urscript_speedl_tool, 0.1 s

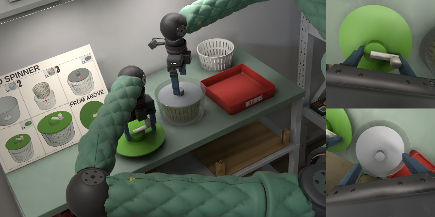R -50 961 1437, 0 100 0, 21 0 98, 110. L -193 1056 1300, 0 100 0, 89 0 47, 84. Camera 1963, -7 60 80, 99 11 0

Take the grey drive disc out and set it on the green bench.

speedl(in_tool([0.010, -0.001, 0.088, 0.00, 0.00, 0.00]), a=5) # right
rq_move(93) # right
speedl(in_tool([0.000, 0.000, 0.000, 0.00, 0.00, 0.00]), a=5) # left
rq_move(84) # left
